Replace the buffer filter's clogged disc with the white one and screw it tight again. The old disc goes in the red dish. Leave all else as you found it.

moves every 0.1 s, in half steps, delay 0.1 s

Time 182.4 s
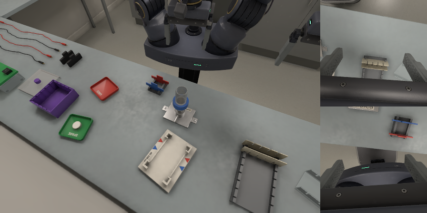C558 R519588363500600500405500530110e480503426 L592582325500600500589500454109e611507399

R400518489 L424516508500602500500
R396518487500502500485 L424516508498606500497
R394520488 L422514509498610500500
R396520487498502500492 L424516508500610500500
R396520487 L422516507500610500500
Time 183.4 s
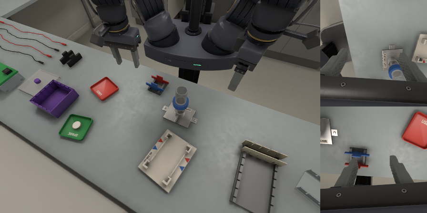C558 R467598356500600500406500533057e467505427 L554591327501600500430501428092e604508384

R440510493 L424516508500610502500
R462506495 L426516508500608500497
R481502498 L424516507500608500500
R496500501500500500497 L424516507500608500497
L426516506500606502500
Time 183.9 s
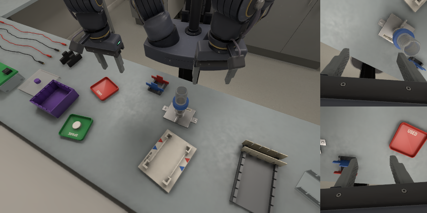C558 R456600354500600500406500534057e465506424 L534595329501600500401501516083e596512372

R503498504500500500497 L426516508500608502500
L430514507500600502500
L440512505500586500497
L456510504500564500500e481534453
L473506505500542500500e502544447
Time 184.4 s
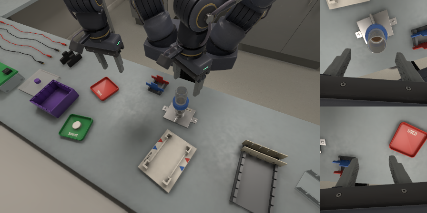C558 R456600354500600500406500534054e465506424 L516599330501600500447500585080e587518359

L488502502500520502500e510536459
L498500500498506502500
L500498502
hold
hold
